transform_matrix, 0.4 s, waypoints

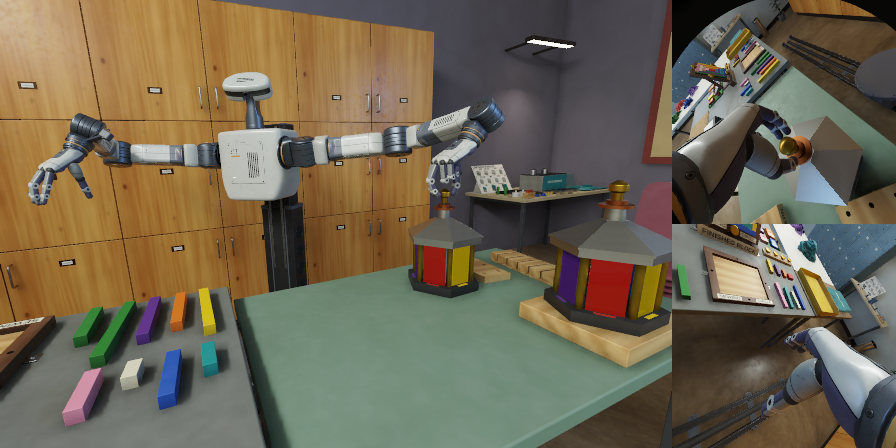R 601 -270 282, 0 0 -100, 100 0 0, 96, tips 15 -12 123, 21 106 124, 4 106 125, -13 107 122, -28 104 102. L 261 730 265, 0 0 -100, -58 81 0, 36, tips 15 -21 125, 24 -72 125, 6 -73 125, -10 -41 61, -22 -39 55. Base. Camera 1163 759 368, -91 -35 -21, -35 94 -4
right matrix: 0.001 1.000 -0.001 0.601 1.000 -0.001 0.000 -0.270 0.000 -0.001 -1.000 0.282; gripper: 0.096; thumb: 0.015 -0.012 0.123; index: 0.021 0.106 0.124; middle: 0.004 0.106 0.125; ring: -0.013 0.107 0.122; little: -0.028 0.104 0.102
left matrix: -0.812 -0.584 0.004 0.261 -0.584 0.812 -0.001 0.730 -0.003 -0.003 -1.000 0.265; gripper: 0.036; thumb: 0.015 -0.021 0.125; index: 0.024 -0.072 0.125; middle: 0.006 -0.073 0.125; ring: -0.010 -0.041 0.061; little: -0.022 -0.039 0.055
base: 0.000 0.000 0.000

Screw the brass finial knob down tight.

right matrix: 0.001 1.000 0.000 0.601 1.000 -0.001 0.000 -0.271 0.000 0.000 -1.000 0.283
left matrix: -0.101 -0.995 -0.001 0.259 -0.995 0.101 -0.001 0.729 0.001 0.001 -1.000 0.266; index: 0.023 -0.072 0.125; ring: -0.010 -0.040 0.065; little: -0.021 -0.039 0.059
